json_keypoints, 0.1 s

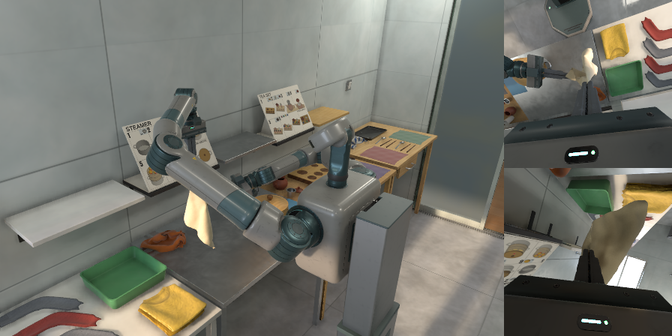R 614 20 332, 46 84 -27, -89 44 -17, 2. L 616 116 525, -1 -4 -100, 15 99 -4, 2. Base. Camera -455 1052 1126, 58 -71 -40, -77 -64 1
{"right": {"points": [558.3, -81.1, 363.5, 623.7, 15.4, 333.3, 604.4, 24.9, 329.7]}, "left": {"points": [616.5, 121.4, 644.8, 617.4, 127.0, 524.5, 614.2, 105.4, 525.4]}, "base": [0.0, 0.0, 0.000]}

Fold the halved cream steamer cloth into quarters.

{"right": {"points": [532.0, -87.5, 384.2, 606.3, -2.2, 342.7, 589.3, 8.2, 338.8]}, "left": {"points": [605.5, 127.6, 629.9, 605.5, 131.0, 509.6, 602.9, 111.2, 510.7]}, "base": [0.0, 0.2, 0.000]}
